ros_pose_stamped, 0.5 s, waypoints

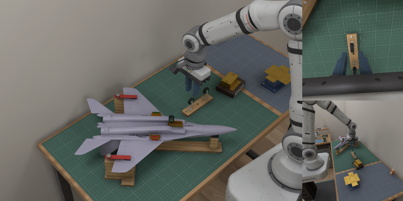R 463 105 107, -1 0 -100, 99 12 -1, 24. Camera -315 817 1131, 57 -40 -72, -57 -82 0
pose: {position: {x: 0.4633, y: 0.1048, z: 0.1071}, orientation: {x: -0.663, y: -0.749, z: 0.004, w: 0.003}}
gripper: {position: 0.0238}

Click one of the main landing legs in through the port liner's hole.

pose: {position: {x: 0.4621, y: 0.1081, z: 0.0714}, orientation: {x: -0.660, y: -0.751, z: 0.004, w: 0.002}}
